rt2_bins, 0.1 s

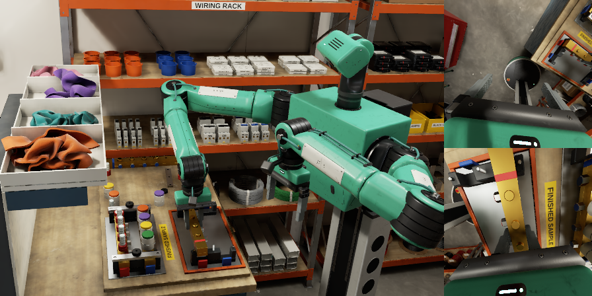R 467 -197 88, -6 3 -100, 94 -35 -7, 32. L 400 141 325, 0 0 -100, 0 -100 0, 110. Base. Camera 1224 999 1039, -52 -74 -43, -83 55 6

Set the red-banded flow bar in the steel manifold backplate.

0 127 128 126 128 125 128 205 128 128 128 128 128 128 0 128 128 128
